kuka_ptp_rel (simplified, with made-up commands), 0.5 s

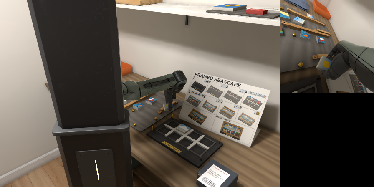R joints 69 5 87 36 -80 -73, 352 -368 88, 1 -1 -100, 100 3 1, 33, tips 19 20 149, 19 91 150, 8 54 76, -13 52 68. Torso joints 826. Base. Camera -776 -137 782, 88 -5 -47, -7 -100 -3

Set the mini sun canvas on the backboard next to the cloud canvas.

PTP_REL {A1 6.99, A2 4.36, A3 -5.79, A4 1.19, A5 -15.60, A6 -23.00}
GRIP(17.2)
